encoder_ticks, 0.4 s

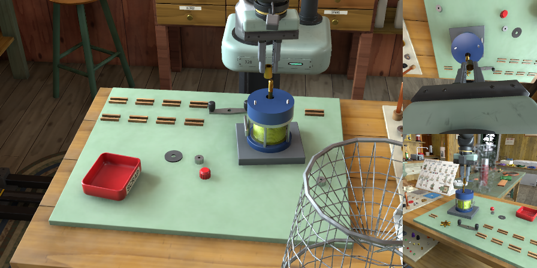R joints 18 26 32 85 -15 73 7, 575 49 218, 0 0 -100, 16 -99 0, 15. Torso joints 435. Base. Camera 1685 81 855, -79 -13 -59, -14 99 -3
2250,2344,2418,3019,1883,2877,2130,15,435,0,0,2048

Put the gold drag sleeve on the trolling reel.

2241,2347,2416,3014,1883,2879,2146,10,435,0,0,2048
